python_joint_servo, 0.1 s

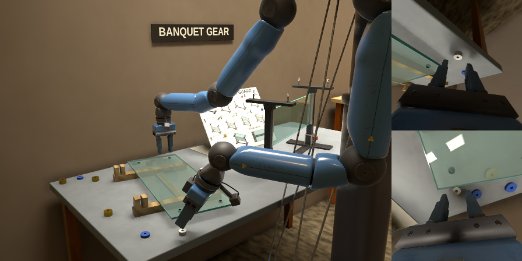R joints 57 33 54 0 -86 24, 376 -669 48, 0 0 -100, 99 15 0, 40. L joints -33 -5 101 3 -66 -5, 442 -29 51, 40 -30 -87, 61 79 0, 40. Torso joints 670. Base. Camera 641 833 532, -26 -93 -25, -96 27 -2
right.servo_j([0.992, 0.571, 0.935, -0.001, -1.505, 0.424])
right.gripper.move(0.040)
left.servo_j([-0.573, -0.083, 1.754, 0.045, -1.151, -0.087])
left.gripper.move(0.040)
torso.move(0.670)
base.move(0.000, 0.000, 0.000)

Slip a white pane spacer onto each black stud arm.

right.servo_j([0.992, 0.587, 0.845, -0.001, -1.430, 0.424])
left.servo_j([-0.575, -0.066, 1.676, 0.045, -1.089, -0.088])
